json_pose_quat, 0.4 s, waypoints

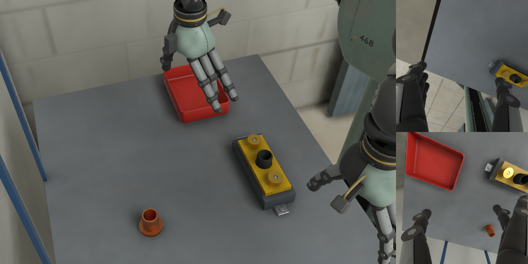R 507 -214 163, 1 0 -100, -7 100 0, 121, tips 0 -71 145, 23 101 131, 0 68 147, -23 101 131. L 523 198 184, 0 0 -100, 0 -100 0, 126, tips 0 76 145, 23 -74 147, 0 -74 147, -23 -74 147. Base. Camera 958 329 785, -44 -50 -74, -76 65 2
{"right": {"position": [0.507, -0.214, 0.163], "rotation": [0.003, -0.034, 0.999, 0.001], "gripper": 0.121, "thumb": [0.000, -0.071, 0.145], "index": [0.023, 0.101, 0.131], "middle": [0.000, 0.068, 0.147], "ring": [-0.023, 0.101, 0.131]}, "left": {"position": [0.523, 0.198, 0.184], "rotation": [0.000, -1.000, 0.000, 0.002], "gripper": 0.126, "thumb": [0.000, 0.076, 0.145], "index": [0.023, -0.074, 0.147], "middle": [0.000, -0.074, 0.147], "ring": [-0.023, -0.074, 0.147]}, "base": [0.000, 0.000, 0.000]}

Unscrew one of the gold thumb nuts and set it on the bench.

{"right": {"position": [0.479, -0.152, 0.142], "rotation": [0.006, -0.129, 0.992, -0.002], "gripper": 0.093, "thumb": [0.000, -0.058, 0.145], "index": [0.023, 0.103, 0.130], "middle": [0.000, 0.051, 0.147], "ring": [-0.023, 0.103, 0.130]}, "left": {"position": [0.523, 0.199, 0.184], "rotation": [0.000, -1.000, 0.000, 0.001]}}
